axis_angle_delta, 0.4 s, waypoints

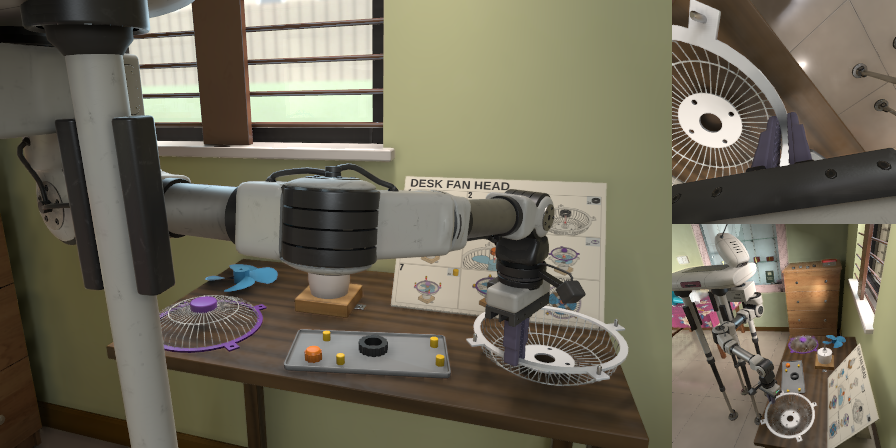R 470 -546 833, 0 -1 -100, -88 48 -1, 10. Base. Camera -284 -505 1234, 92 30 -26, 30 -95 -2

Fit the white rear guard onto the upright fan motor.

position: -3.9 -5.8 7.2; rotation: -0.03 0.01 1.00 10.6; gripper: 0.0
base: 0.0 0.0 0.0
